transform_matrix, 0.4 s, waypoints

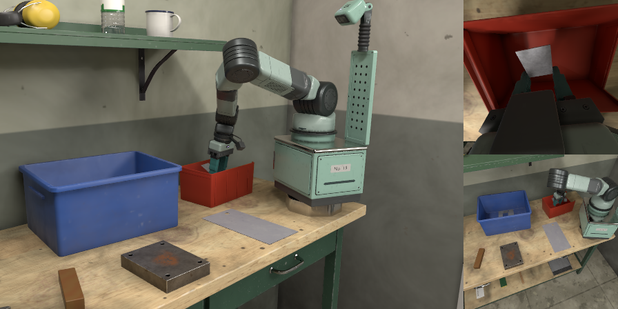R 280 -213 97, 10 -14 -99, -83 -56 -1, 45. Camera 863 1242 505, -39 -89 -21, -92 40 2
matrix: 0.550 -0.829 0.099 0.280 -0.818 -0.559 -0.136 -0.213 0.168 -0.006 -0.986 0.097; gripper: 0.045

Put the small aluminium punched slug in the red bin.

matrix: 0.543 -0.836 0.083 0.276 -0.826 -0.549 -0.130 -0.214 0.154 0.003 -0.988 0.029; gripper: 0.035
